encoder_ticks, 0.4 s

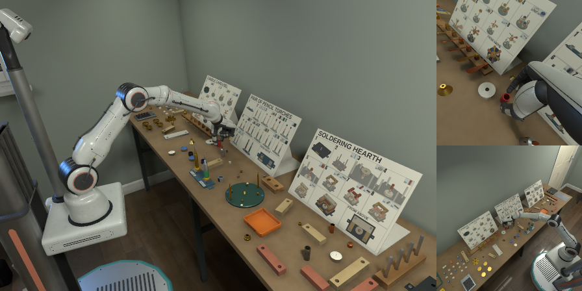R joints -22 43 76 28 34 -44, 733 378 38, -11 17 -98, 83 56 1, 18, tips 21 38 177, 21 94 178, 9 62 105, -14 57 94, -31 55 84. Torso joints 457. Base. Camera 299 -1078 827, 25 84 -48, 95 -31 -7
1801,2540,2918,2363,2437,1543,18,21,38,177,21,94,178,9,62,105,-14,57,94,-31,55,84,457,0,0,2048

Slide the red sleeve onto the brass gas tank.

1801,2540,2918,2363,2437,1543,8,22,46,177,22,86,178,9,62,105,-14,57,93,-30,55,84,457,0,0,2048
